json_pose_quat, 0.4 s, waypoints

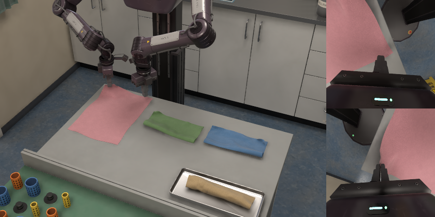R 294 -131 893, -2 -1 -100, 85 52 -2, 2. L 299 64 893, -2 -1 -100, -85 53 1, 0. Base. Camera 1716 819 2069, -71 -33 -62, -41 91 -1
{"right": {"position": [0.294, -0.131, 0.893], "rotation": [0.005, -0.488, -0.873, 0.006], "gripper": 0.002}, "left": {"position": [0.299, 0.064, 0.893], "rotation": [0.008, 0.486, -0.874, -0.002], "gripper": 0.000}, "base": [0.000, 0.000, 0.000]}

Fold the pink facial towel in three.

{"right": {"rotation": [0.003, -0.486, -0.874, 0.005], "gripper": 0.003}, "left": {"position": [0.293, 0.064, 0.891], "rotation": [0.003, 0.458, -0.889, 0.001], "gripper": 0.019}, "base": [0.000, 0.001, 0.000]}
